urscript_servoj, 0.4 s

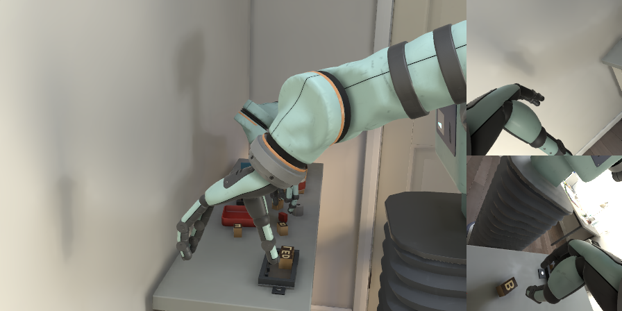R joints 58 42 -54 96 134 -104 -46, 393 -90 81, 1 0 -100, -73 68 -1, 23, tips 13 14 105, 13 63 106, 6 37 62. L joints 45 123 -53 122 104 -37 36, 401 449 233, 0 0 -100, -100 0 0, 81, tips 13 10 103, 18 -89 104, 3 -90 105. Torso joints 269. Base. Camera 291 988 513, 19 -94 -28, -98 -20 0
servoj([1.0108, 0.7290, -0.9408, 1.6798, 2.3394, -1.8156, -0.7985]) # right
rq_move(182) # right
set_thumb([0.013, 0.014, 0.105]) # right
set_index([0.013, 0.063, 0.106]) # right
set_middle([0.006, 0.037, 0.062]) # right
servoj([0.7767, 2.1542, -0.9336, 2.1285, 1.8124, -0.6486, 0.6332]) # left
rq_move(0) # left
set_thumb([0.013, 0.010, 0.103]) # left
set_index([0.018, -0.089, 0.104]) # left
set_middle([0.003, -0.090, 0.105]) # left
set_torso([0.269])
set_base([0.000, 0.000, 0.0000])

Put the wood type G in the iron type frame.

servoj([0.7602, 1.0698, -0.7258, 1.8157, 2.2380, -1.5302, -0.6735]) # right
set_thumb([0.013, 0.015, 0.105]) # right
servoj([0.7754, 2.1514, -0.9333, 2.1265, 1.8097, -0.6502, 0.6349]) # left
set_base([0.000, 0.000, 0.0003])
